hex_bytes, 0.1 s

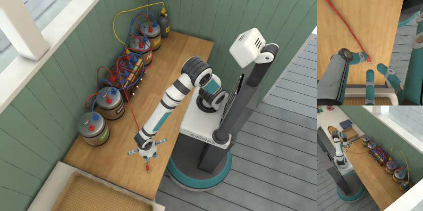R -54 1252 432, 8 99 6, 33 3 -94, 30, tips 0 -23 147, 113 -37 129, 13 18 147, -13 19 147, -113 -37 129. Base. Camera 1395, 0 86 51, 100 0 0

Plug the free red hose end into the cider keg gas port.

7D08337F77FE7CA634D00800800800800800800800800800800800800800800800800800800
